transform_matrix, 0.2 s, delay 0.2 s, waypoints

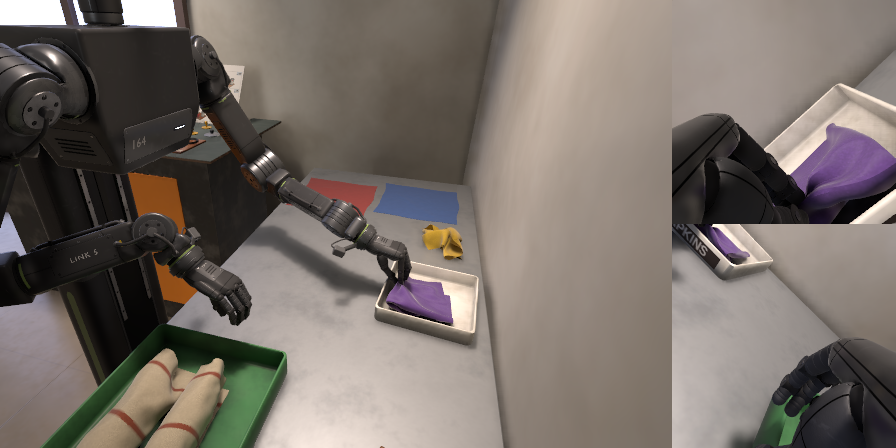R 308 -126 891, 14 0 -99, 99 0 14, 30, tips 12 18 104, 18 61 105, 4 61 105, -11 61 102, -23 63 91. L 604 123 854, 41 -4 -91, -91 9 -41, 0, tips 11 -27 105, 17 -39 104, 5 -40 106, -11 -39 103, -23 -40 92. Base. Camera 627 -608 1383, -21 85 -48, 97 26 3
right matrix: -0.001 0.989 0.145 0.308 1.000 0.001 -0.001 -0.126 -0.001 0.145 -0.989 0.891; gripper: 0.030; thumb: 0.012 0.018 0.104; index: 0.018 0.061 0.105; middle: 0.004 0.061 0.105; ring: -0.011 0.061 0.102; little: -0.023 0.063 0.091
left matrix: -0.100 -0.908 0.406 0.604 -0.995 0.090 -0.043 0.123 0.003 -0.408 -0.913 0.854; gripper: 0.000; thumb: 0.011 -0.027 0.105; index: 0.017 -0.039 0.104; middle: 0.005 -0.040 0.106; ring: -0.011 -0.039 0.103; little: -0.023 -0.040 0.092
base: 0.000 0.000 0.000

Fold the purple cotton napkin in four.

right matrix: -0.001 0.988 0.156 0.308 1.000 0.001 -0.004 -0.126 -0.004 0.156 -0.988 0.892; gripper: 0.031; middle: 0.003 0.062 0.104
left matrix: -0.100 -0.906 0.411 0.614 -0.995 0.090 -0.042 0.125 0.001 -0.413 -0.911 0.874; thumb: 0.015 -0.054 0.094; index: 0.016 -0.026 0.099; middle: 0.004 -0.032 0.101; ring: -0.011 -0.038 0.102; little: -0.023 -0.041 0.092
base: 0.001 0.000 0.000
